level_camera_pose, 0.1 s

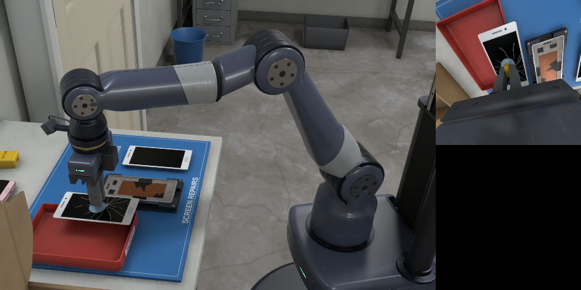R -216 668 776, 0 100 0, 13 0 99, 9. Base. Camera 751, 1 57 82, 100 -2 0
R446667444500600500513500599009 B500500500

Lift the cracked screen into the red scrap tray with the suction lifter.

R441667437500600500513500599000
